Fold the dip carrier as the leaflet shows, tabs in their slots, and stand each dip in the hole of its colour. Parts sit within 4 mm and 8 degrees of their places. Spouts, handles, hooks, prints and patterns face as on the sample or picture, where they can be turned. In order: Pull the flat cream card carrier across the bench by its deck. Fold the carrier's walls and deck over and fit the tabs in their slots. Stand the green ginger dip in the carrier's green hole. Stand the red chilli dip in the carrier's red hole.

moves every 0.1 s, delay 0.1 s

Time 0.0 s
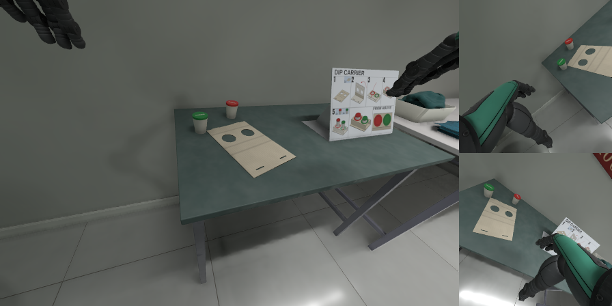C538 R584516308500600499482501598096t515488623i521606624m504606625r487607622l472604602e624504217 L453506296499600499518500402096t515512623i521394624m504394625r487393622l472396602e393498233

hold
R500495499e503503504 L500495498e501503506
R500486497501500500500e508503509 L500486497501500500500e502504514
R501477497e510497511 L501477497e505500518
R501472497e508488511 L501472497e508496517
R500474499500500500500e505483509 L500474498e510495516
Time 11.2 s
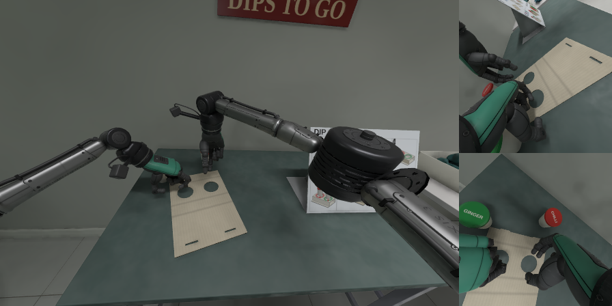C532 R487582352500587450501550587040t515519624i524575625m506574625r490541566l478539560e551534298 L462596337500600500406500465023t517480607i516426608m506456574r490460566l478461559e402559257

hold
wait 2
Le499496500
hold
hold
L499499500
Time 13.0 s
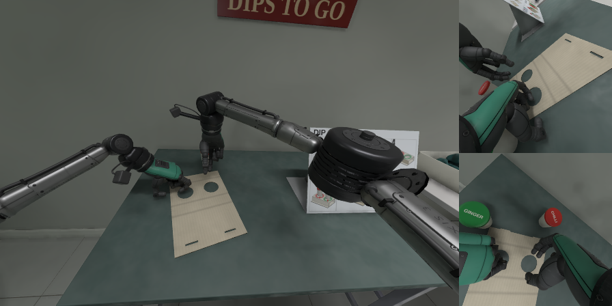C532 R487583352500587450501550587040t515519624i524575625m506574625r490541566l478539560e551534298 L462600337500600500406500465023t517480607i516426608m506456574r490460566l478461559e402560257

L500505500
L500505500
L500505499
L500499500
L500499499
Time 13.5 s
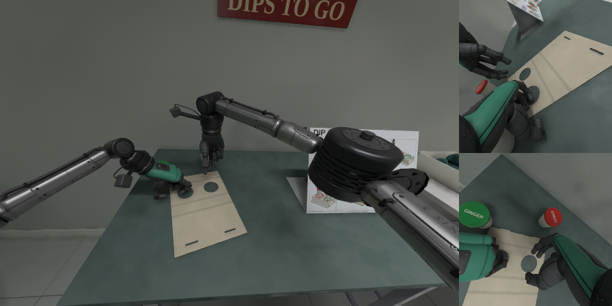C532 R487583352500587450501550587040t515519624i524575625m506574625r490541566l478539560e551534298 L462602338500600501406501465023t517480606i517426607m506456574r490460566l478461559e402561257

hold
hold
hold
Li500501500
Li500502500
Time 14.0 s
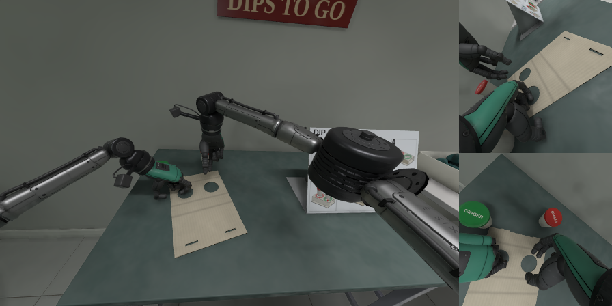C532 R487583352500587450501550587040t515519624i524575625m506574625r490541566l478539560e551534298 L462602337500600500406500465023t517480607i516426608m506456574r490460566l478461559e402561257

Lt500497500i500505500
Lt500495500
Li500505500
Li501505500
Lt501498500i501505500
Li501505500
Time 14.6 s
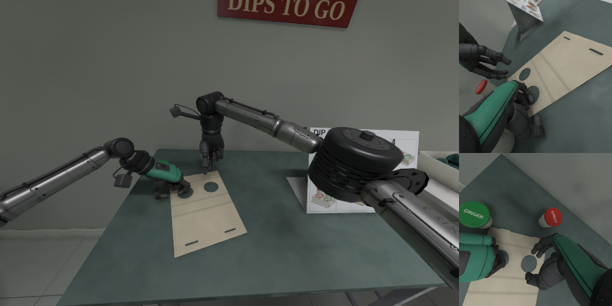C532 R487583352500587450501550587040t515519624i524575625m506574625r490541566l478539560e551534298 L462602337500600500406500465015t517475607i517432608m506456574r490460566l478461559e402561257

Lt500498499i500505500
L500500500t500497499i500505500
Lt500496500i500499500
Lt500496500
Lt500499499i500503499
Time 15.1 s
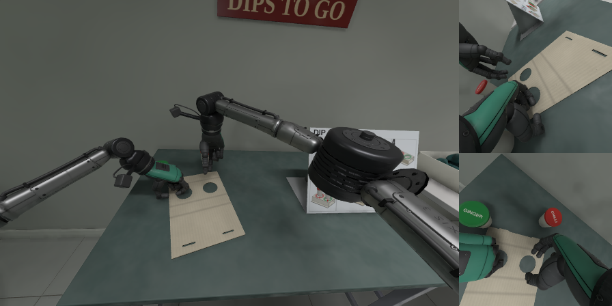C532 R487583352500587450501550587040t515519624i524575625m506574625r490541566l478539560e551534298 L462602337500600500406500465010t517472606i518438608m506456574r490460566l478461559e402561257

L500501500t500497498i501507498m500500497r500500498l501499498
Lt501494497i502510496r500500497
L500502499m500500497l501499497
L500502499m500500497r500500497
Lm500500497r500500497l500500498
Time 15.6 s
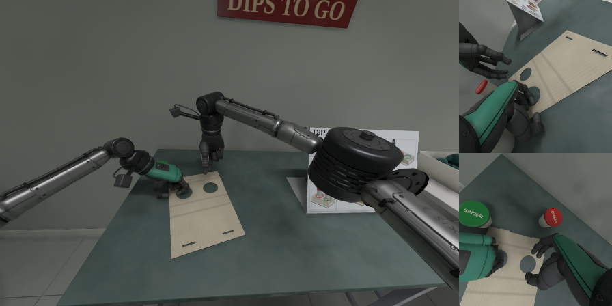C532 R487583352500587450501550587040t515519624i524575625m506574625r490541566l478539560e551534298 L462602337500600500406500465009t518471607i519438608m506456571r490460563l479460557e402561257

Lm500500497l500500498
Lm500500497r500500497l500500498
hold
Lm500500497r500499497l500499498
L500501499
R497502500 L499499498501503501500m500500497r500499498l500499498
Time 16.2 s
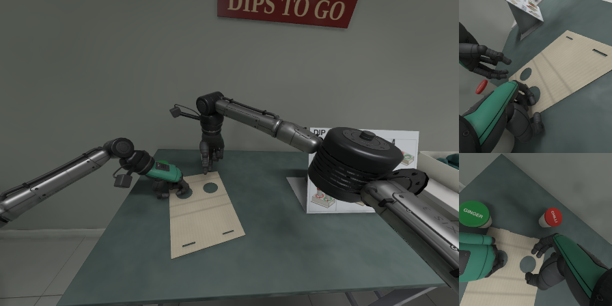C532 R487583352500587450501550587040t515519624i524575625m506574625r490541566l478539560e551534298 L462602337500600500406500465008t518470607i519438608m506456566r490459558l479460553e402561257

R494504500 L497497496502506501500
R490507500 L495496493502511501500m500499498r499499498l500499499
R488508500 L492497491501515500500
R488509499 L491498490501517500500
R489508499 L491499490500517500500
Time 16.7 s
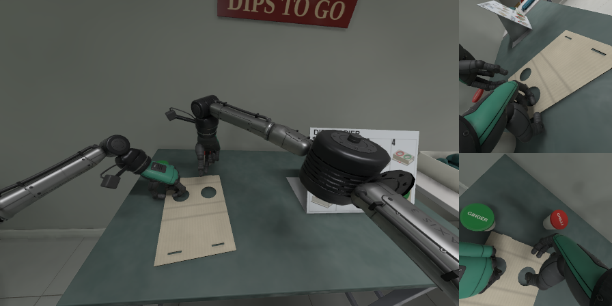C532 R482586352500586450501550586040t515519624i524575625m506574625r490541566l478539560e547535298 L459601334500600503402500482009t518470607i519438608m506455563r490458556l478458551e401561256

R491506500 L493499492500514500500
R493505500 L496499494500510500500
R496507500 L498498496501506500500
R498509499 L499496498502502500500
R500507498 L500494499503500500500
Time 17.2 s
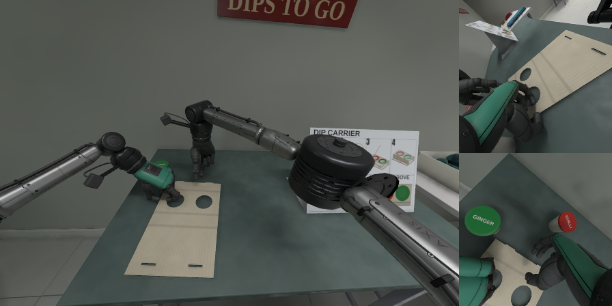C532 R479590352500587450501550587040t515519624i524575625m506574625r490541566l478539560e542537297 L457600331500600505400500501009t518470607i519438608m506455563r490458556l478458551e402561256

R500504498 L500492499504500500500
R500500497 L500492499504500500500
R500499494 L500492499504500500500
R500498490 L500493498504500500500
R501497487 L500493498504500500500
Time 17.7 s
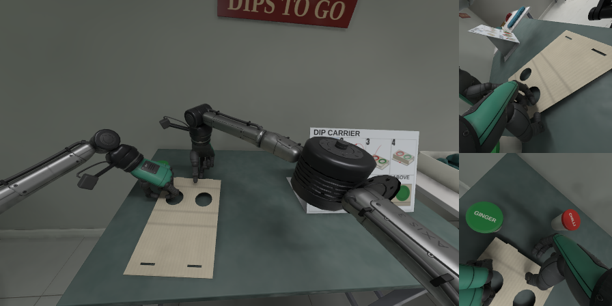C532 R479591350500587450501550587040t515519624i524575625m506574625r490541566l478539560e544538297 L457597331500599511400500501009t518470607i519438608m506455563r490458556l478458551e399560254

R500497484 L500494498503500500500
R500497483 L500494499503500500500
R500497484
R500497487e509496501 L500498500501500500500t500495497i501507497r500499500
R500498493 Lt500498499i500503499
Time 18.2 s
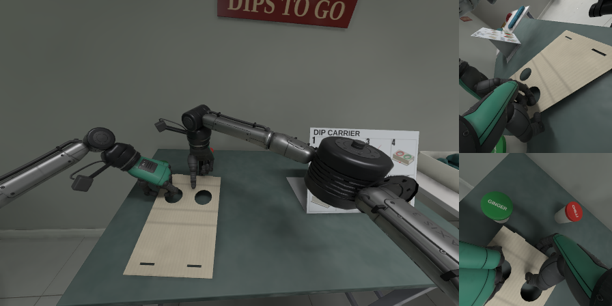C532 R479590342500587450501550587040t515519624i524575625m506574625r490541566l478539560e551538298 L456594331500599516400500501009t518470607i519438608m506455563r490458556l478458551e397560253

R500499497 Lt500501500i500499500r500501500
Ri500499500 Lr500501500
Lt500503500i500497500
Lt500503500i500497500
Lt499505500i499494500m500501502r500500502l500501501
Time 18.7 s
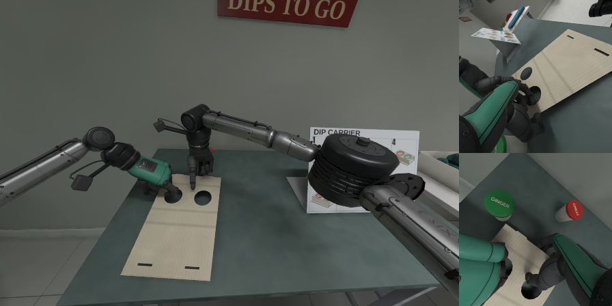C532 R479589341500587450501550587040t515519624i524575625m506574625r490541566l478539560e552537298 L456594331500599516400500501012t518472607i519436608m506455563r490458556l478458551e397560252

Lt498508500i498491500m500501506r500500504l501502503
Lt499506500m500502507r500501503l501503504
Lm500501507r500501506l501501505
Li499499499m500500506
Lr500500504l500500503
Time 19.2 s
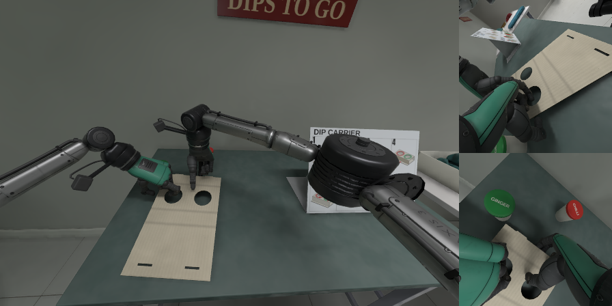C532 R479589341500587450501550587040t515519624i524574625m506574625r490541566l478539560e552537298 L456594331500599516400500501023t517480607i517426608m506457571r490460562l479461556e397560252

L500498499t499502500i499498500r500500502
L499489498t498507503i499493503r500500502l500500502e497493499
L497479495t499505504i500496503
L489481480500498498500t499505503i499495503
L479490464500495495500t499507509i499492510
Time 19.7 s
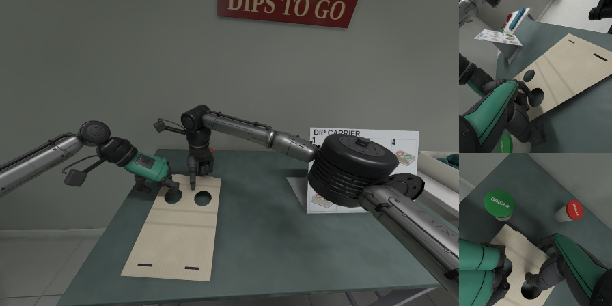C532 R479590341500587450501550587040t515519624i524574625m506574625r490541566l478539560e552537298 L456589329500599516400500501031t516485610i516422610m506457574r490460566l478461559e396558252

L471499454500494494500t500510513i499487515
L469502451500495494500t501515512i500487512
L471504452499495494500t500517507i500484505
L473504454499495494500t501515501i501487499
L478504462499496495500
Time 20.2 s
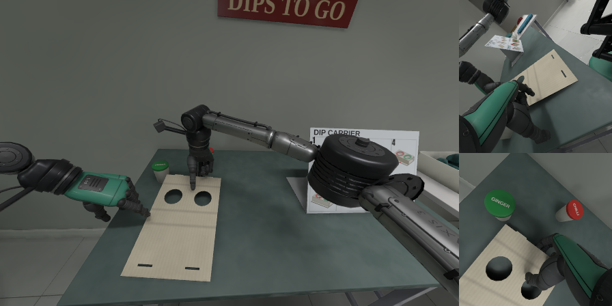C532 R479590341500587450501550587040t515519624i524574625m506574625r490541566l478539560e552537298 L441589306509598517401511491061t516504625i515401625m506457574r490460566l478461559e381556227

L483503472500497496500t499506498
L491501485t499503499
hold
L500500500499500500500
L500500500
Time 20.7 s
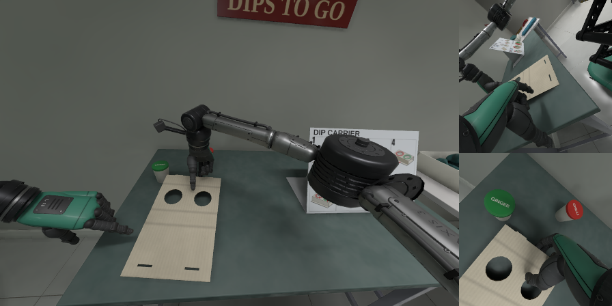C532 R479590341500587450501550587040t515519624i524574625m506574625r490541566l478539560e552537298 L436590297513598518402515487072t515512623i516395623m506457574r490460566l478461559e376550210

hold
hold
Lt503498501m500500501
Lt529479503i502489496m499499514r500501504l501500501
Lt555449492i506477488m498477543r499496529l500501513
Lt556421472i509470481m497426547r495458553l493482539
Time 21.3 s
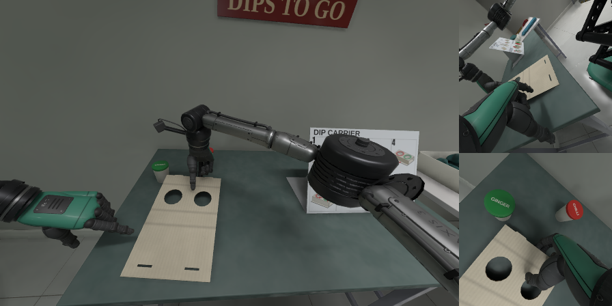C532 R479590341500587450501550587040t515519624i524574625m506574625r490541566l478539560e552537298 L436590297513598517402515487066t531504625i516389622m506457582r490460568l479461560e376550211

Lt524410454i509474479m499396516r493405534l483441540
Lt490429459i506482484r493401503l480420514
Lt478459475i503491491m501459480l484438491
Lt482483491i501495495m501488490l496469482
Lt491494497i500499499m500493493r500494494l501491493
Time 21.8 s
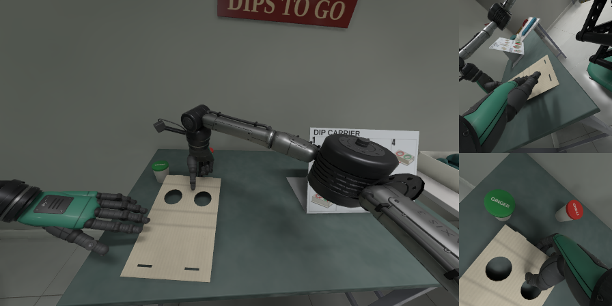C532 R479590341500587450501550587040t515519624i524574625m506574625r490541566l478539560e552537298 L436590297513598517402515487029t562400576i526361602m504352608r482359601l459385592e376550211

L497506499500501500500i500499499l502496497
L493518498500503500500i500499498l501497497
L491528498500503500500
L495533499
L498532499i500500499
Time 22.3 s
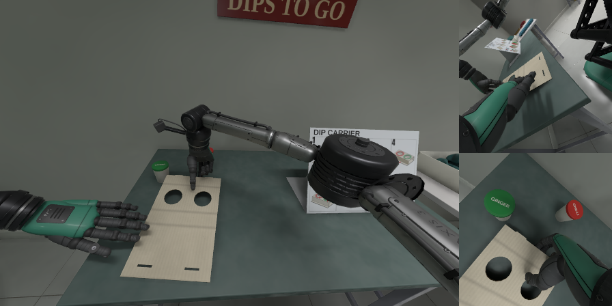C532 R479590341500587450501550587040t515519624i524574625m506574625r490541566l478539560e552537298 L433598296514598517402515490028t555396575i526361602m504347602r482356598l460377585e376551210

L500526499i501496495
L500519500
L500513500i501495494
L501508499i501497496
hold
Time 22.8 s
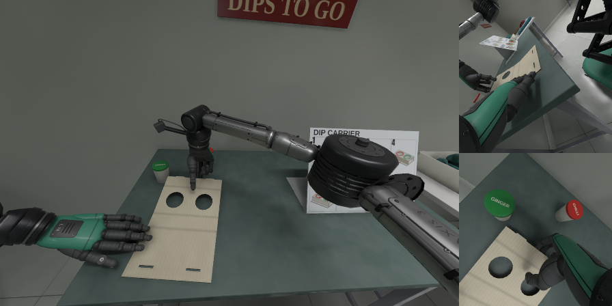C532 R479590341500587450501550587041t515519624i524575626m506574625r490541566l478539560e552537298 L433608296515597517402517490030t555396575i526356597m504346601r482356598l460377585e377554210

L500504499i502503502
L500504499i502500499m501502502
L500505499i502503502
Li503501499m501503503
Li503504502
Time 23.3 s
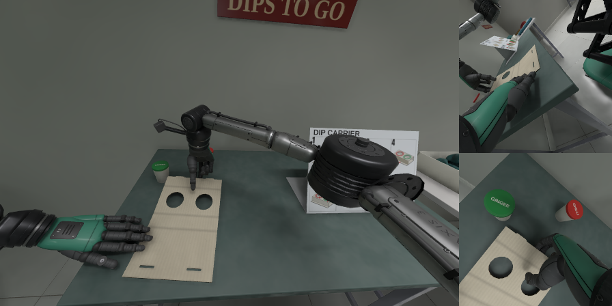C532 R479590341500587450501550587041t515519624i524575626m506574625r490541566l478539560e552537298 L433609296516597517402518490031t555396575i525355596m504345600r482356598l460377585e377554210

Li503501498m501503504
Li503502499m501503504
R499500498503501500500 L500504499i503502500
R499503492510503500500i500498500 L500504499i503501501m501505506
R499505489516503499500 L500505499m501506507
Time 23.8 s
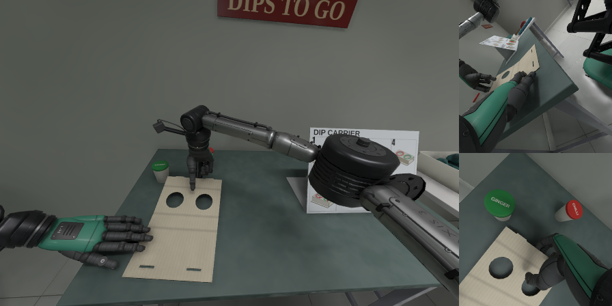C532 R478590341499588453502547588041t515519624i524576626m506574625r490541566l478539560e552537298 L433609296516597517402518490032t555396575i527355592m504344598r482356598l460377585e377555210

R499506490519501499500i500497499 L500506499i502502503m501507508
R499507492519500499500 Li501502504
R499508493519500499500 L500506500i501503505m499508510
R498507494519500499500i500495500 L500507500m499509510
R498507494519499499500i500493500e504496500 Li500504506m498510511
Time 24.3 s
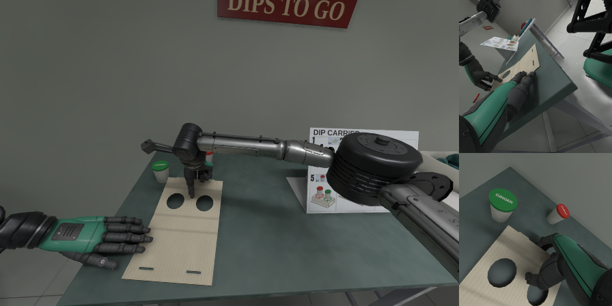C532 R479594338500599485505515599042t515519624i524579625m506574625r490541566l478539560e560536298 L433610296517597518402519491033t555396575i529353591m506343597r482355597l460377585e377555210

R498508493519499499500t500503500i500497500m500499500e502496500 L500507499m498511512
R499508493520499499500t501508499i500495500m500496499r500500498l501500498e500498500 Li499505507m498511512
R499508493521499499500t501516497i499490499m500492498r500500497l501500497e497500500 Lm498511512
R499507494521499499500t503526493i499484498m500487496 L499508500i500507508m498512513
R499505495521500498500t503530491i498483497m500485495r500500497l501500497 Li500505507m498512513
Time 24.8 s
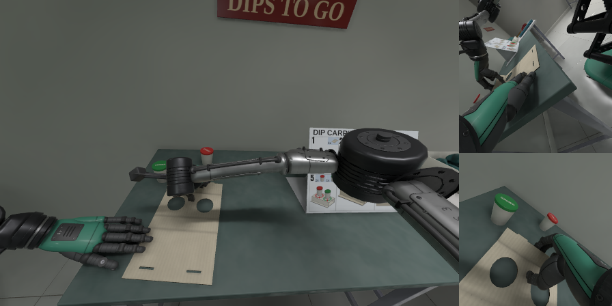C532 R478595337501598518505482598035t515525623i524578625m506573625r490540564l479539558e561534299 L433610297518597518402520491033t555396575i527353592m505344598r482355597l460377585e377555211

R499503494521500498500r500500497 Li500506507m498513514
R497501491520499499500t501512496i499484497m500485496l501500498 Li500507508m498514514
R497500490518499499500i499485497m500486496r500500497l500500498e487500500 Li499507509m497515515
R497501492511499499500t500504499i499485497m499486495l500500498 Li499508509m497515515
R497501494t500502500i499489498m499487495r500501497l500500498 Li499509510m497515515
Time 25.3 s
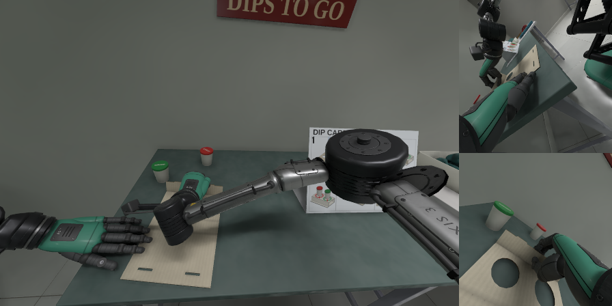C532 R478595337503587549505450587000t517552615i523565623m507563624r490540560l479539554e556535299 L433610296519596518403521492032t555396575i528354593m505345599r482355597l460377585e377555210

Rt500497503i500495500m499491497l500501498 Li499510510m497515515
Rt499492504i501499500m500494498r500501498 Lm497516516
R499500501500500500500t499489505i501501500m500496499 Li498510510
Ri500498500r499501499l500501499 Lm497516515
R499500500i500498500 Lm497516515
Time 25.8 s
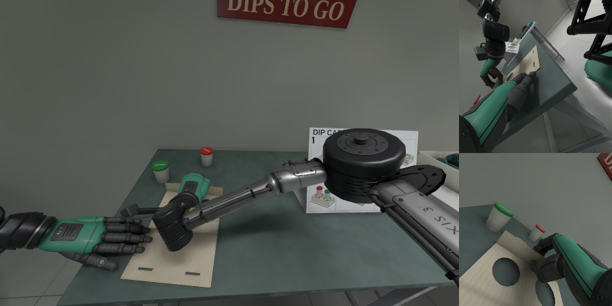C532 R479595337502586551505449586005t516544620i523566624m506563625r490541557l479540552e555535299 L434610296520596518403522492031t555396575i527355595m505346601r482355597l460377585e377555211

Rt500501500i500495499m500493498l500501499 Li499509510
Rr500501499l500501499 Li499510510
Rt499488503i500498500m501501500r500500501l500500501 Li499510511m497516515
Rt499486503i500500501m501503500r500498507l501498506
R498502497r500498507 L497509500
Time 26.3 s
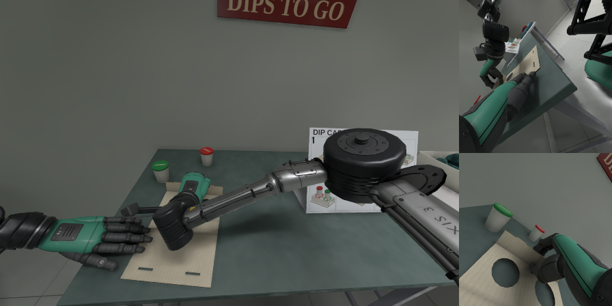C532 R479595337502586551505449586011t516538622i524566625m506564626r490542557l478541552e555535299 L434610296520596518403522492030t555396575i527356595m504346601r482355597l460377585e377555210

R496503494501499499500t499489502m500502499
R496502497499499499500t499485502i500501499m500505499r500500502 L497509501i499511511
R496497507491499500500t499479502i500504499m500508499r500500502l500500502 L497509501
R497489519483499500500t500478502i500504499m500507499r500500502
R497481528480499501500t501480502i500503500m500504500r500500502l500500502e512487499 L497508501i500511511m498516514
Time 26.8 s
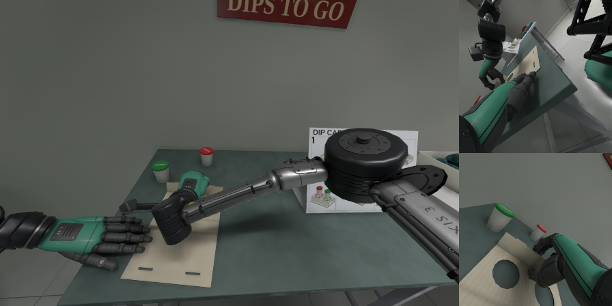C532 R478594338502590544504455589032t514525624i524572626m507572625r490540564l479539558e556535299 L434609296520596518403522492030t555396575i526356596m504347602r482355597l460377585e377555211

R494478534481500501500t501488501m500499501
R487480537481500501500t500503500i499500500r500500501
R481489537482500501500t500509500i500499500
R478502538482500501500t500510500 Lm498514513
R479513534483500501500
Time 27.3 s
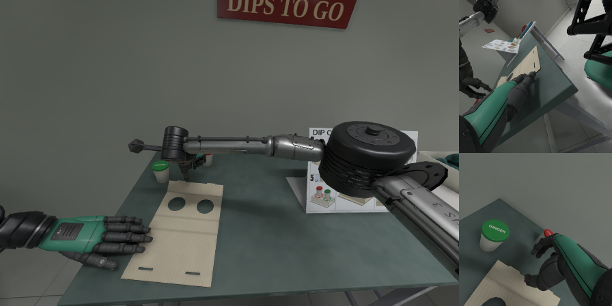C532 R472586353501599512504488599041t515517625i524573625m507573626r490540566l478539559e554531299 L434609296519596518403521492029t555396575i527357597m504348603r482355597l460377585e377555211

R482520527485500501500 L496509501
R488519517489500501500 Li500510510m498514513
R494512508494500500500
Lm498514512
Lm498513512
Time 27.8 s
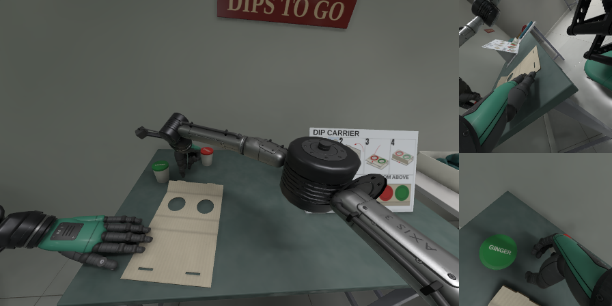C532 R465592362500600491504509599037t515521625i524573625m507573626r490540566l478539559e537538296 L434609296519597518403521492029t555396575i527357597m504347603r482355597l460377585e377555211

L497509501i500510509
hold
hold
R500503502
Li499510510
R499502502 Lm498512512
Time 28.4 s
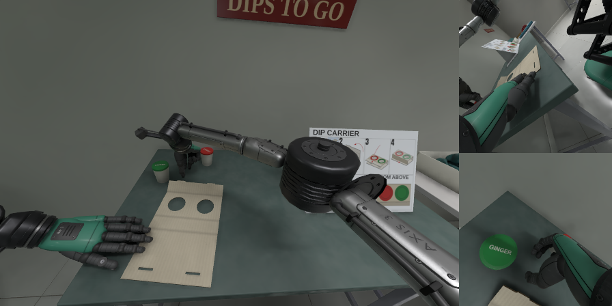C532 R465593362500600491504509600037t515521625i524573625m507573626r490540566l478539559e537538296 L434609296519597518402521492029t555396575i527357597m504347603r482355597l460377585e377555211

hold
hold
R505505496499501500500e509497502 Lm498512511
R510508491499503500500
R508508490502502500500
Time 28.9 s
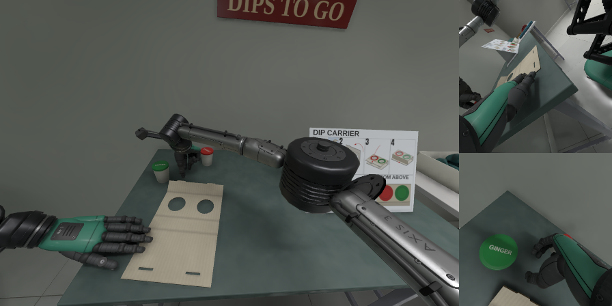C532 R466593361500600491504509599037t515521625i524573625m507573626r490540566l478539559e538538297 L434609296519597518403521492030t555396575i527357597m504347602r482355597l460377585e377555211

R502506491503501500500
R499503492498500500500
R499500494492500500500
R499497494486500501500
R499493491484500501500 Lm498511511
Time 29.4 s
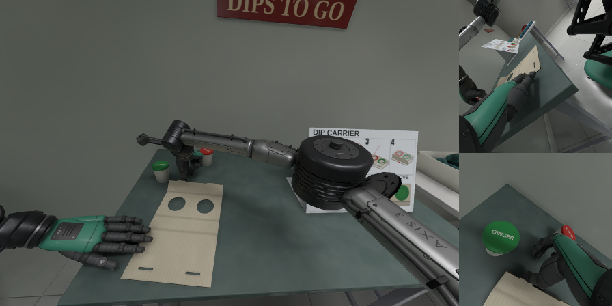C532 R468595357499599489507511599036t515522625i524573625m507573626r490540566l478539559e543538298 L434609296519597518402521492029t555396575i527357597m504347602r482355597l460377585e377555211

R498483485485500501500t500498500
R498473481487500500500
R497466477489500500500t500496500 Lm498511511
R497465474490500501500t500495500e503483500 Li499510511
R497466470t500494500e509482501
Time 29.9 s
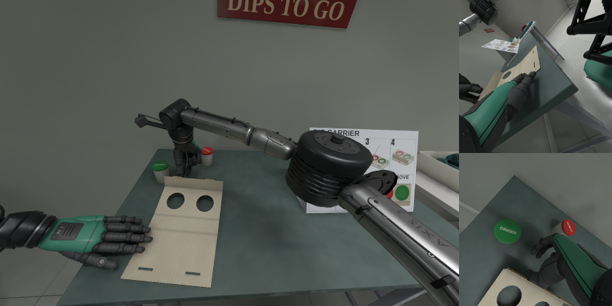C532 R467584347498594465507535593033t515524624i524573625m507573626r490540566l478539559e540534297 L434609296519597518402521492030t555396575i527357597m504347602r482355597l460377585e377555211

R497468467497500500500t500494500e510485501
R497473462t500493500e513486500 Li499509509
R496479458 Li499510510m498511510
R496485455503499499500t500492501
R496490453506499499500t500492501 Li499509509
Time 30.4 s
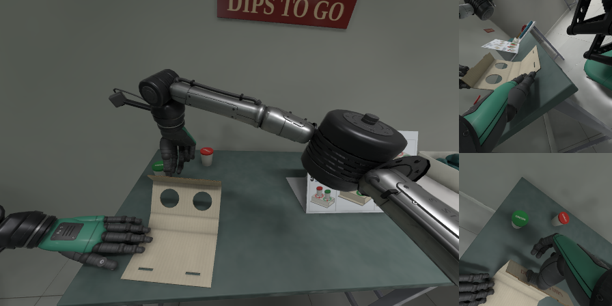C532 R466569329497592460507540591034t515523623i524573625m507573626r490540566l478539559e546527297 L434609296519597518402521492030t555396575i527356597m505347602r482355597l460377585e377555211

R496497453508500499500
R496504453507500499500t500496501e502493499
R496511454506500499500 Li499510510
R496518457506500499500t501500501
R496525462506500499500t501502501
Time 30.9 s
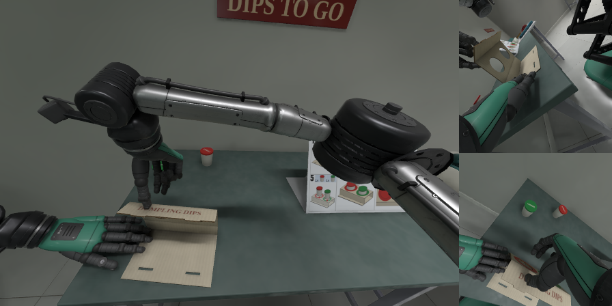C532 R464567305498596472506528596042t514516624i524573625m507573626r490540566l478539559e549523297 L434609296519597518402521492030t555396575i527356597m504347602r482355597l460377585e377555211

R497530467505500500500t501504500
R497533476503500500500t502507500 Li500510510
R498534484t502508500 Lm499511511
R499531492t502509499e495510501 Lr496498498
R499526497t501510499 Li503511510m502511511r495497497
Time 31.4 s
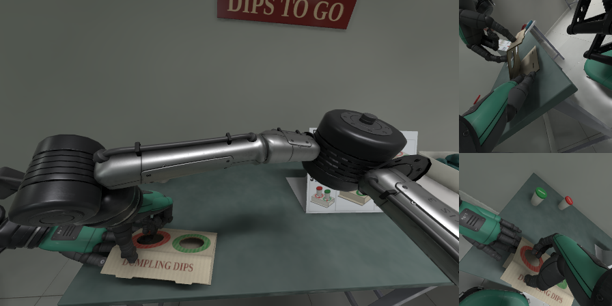C532 R463581289499598479506521598043t515514625i524573625m507573626r490540566l478539559e545528297 L434609297519597518402520492030t555396575i524356596m501347602r486358600l460377585e377555211

R499517501t501512499 Li504511511m503511511r494496496
Rt501514498 Lr494496496
Rt501515498 Li505511511m503511511r493497496
Rt502515498 Li505511511m503511511r494497496
Rt502514498 Li505511511m504511511r495499497
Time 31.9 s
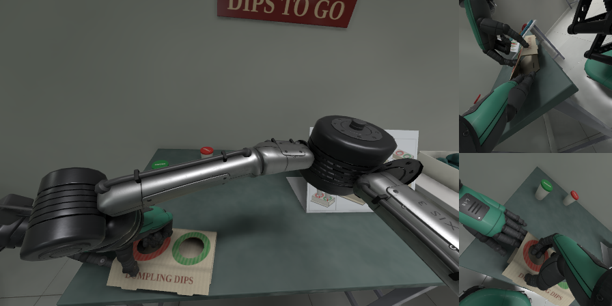C532 R463587287499598479506521598040t515517625i524573625m507573626r490540566l478539559e544529297 L434609296519597518402520491030t555396575i525356596m502347602r483355598l460377585e377555211

Lr495498496
Rt501511498 Li505511511
Lm503511511r497499498
hold
L498509499i505511510r498499499
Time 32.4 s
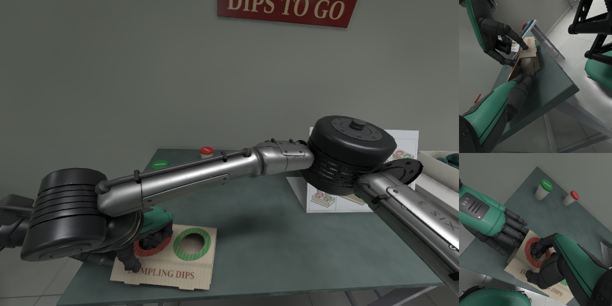C532 R463587287499598479506521598034t515524624i524573625m507573626r490540566l478539559e544529297 L434609297519597518403520490030t555396575i526356597m504347602r481354596l460377585e377555211

Rt501507499 Lr498498498
Lr499499498
R499503503i500499500m500499500 Li504511510r499500500
R499506498503500500500
R499509491505500499500t502506499 Lr499499499
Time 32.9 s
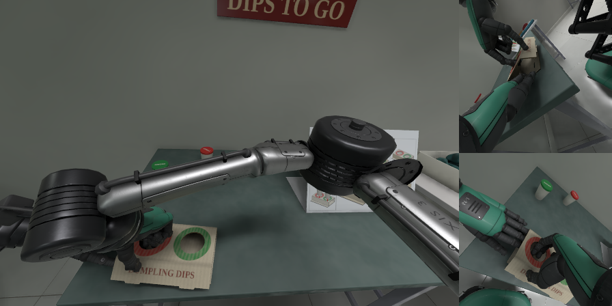C532 R463587287499598479506521598033t515525624i524572625m507572626r490540566l478539559e544529297 L434609297519597518403521490029t555396575i527357597m505347602r481354596l460377585e377555210

R499511488506500499500t501504499 Lr499500500
R499510488507500500500t500499500i500496500m500496500 Li504511511r499500501
R500508493509500501500t500500501i500498499m500497499
R500505498512500502500t500503500i499497499m500496499r500500498l501500499 Lm502510510
R500503503514501505500i499497500m500497499l501500498 Lr497500499
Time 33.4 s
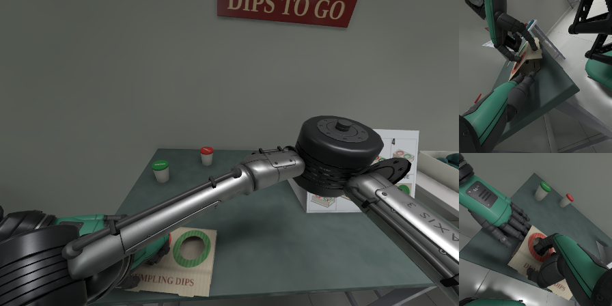C532 R463591282498600493506507600026t516528624i524569625m507569625r490540566l478539559e540529296 L434609296519597518403521490030t555396575i527357597m505347602r484354597l460377585e377555210

R501502505514500508500t500505499r500500497
R501502506514499510500t500506499i500498500e502493499 Lr497500500
R501501506514499511500l500500499e501493499 Lr497499498
R501501506514499511500r500501499e500494499
R501502505513498510500 Li503511510r499498497
